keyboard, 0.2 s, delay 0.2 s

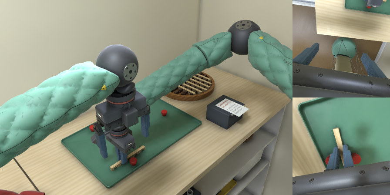R -116 743 753, 0 100 0, -68 0 74, 11. L -70 472 537, 0 100 0, 81 0 59, 110. Camera 769, -2 54 84, 100 4 0

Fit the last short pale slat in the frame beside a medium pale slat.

R> d1 r20 w3 e1 x11
